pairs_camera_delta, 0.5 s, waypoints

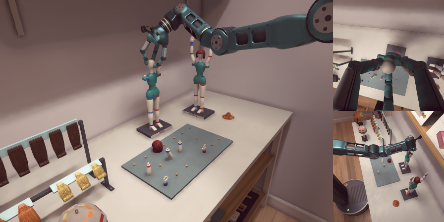R -67 -214 1025, -31 84 44, 86 5 51, 26, tips 0 -21 151, 19 11 151, -19 11 151. Base. Camera 596, -2 -90 -44

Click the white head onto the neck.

position x=+1 y=+6 z=+3 rotation rx=-0.3 ry=+0.1 rz=-0.4 grip=-15 thumb thumb_x=+0 thumb_y=+19 thumb_z=-10 index index_x=-25 index_y=-14 index_z=-16 middle middle_x=+26 middle_y=-15 middle_z=-16 | base forward=+0 left=+0 turn_left=+0.0
